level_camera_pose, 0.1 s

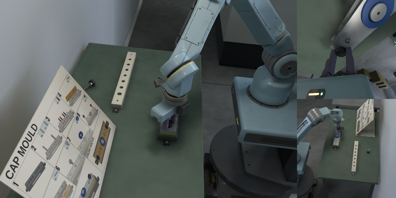R 106 654 647, 0 100 0, 73 0 69, 24. Camera 724, 3 66 75, 100 -5 0
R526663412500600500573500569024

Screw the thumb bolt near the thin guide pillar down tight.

R527664411500600500596500528000
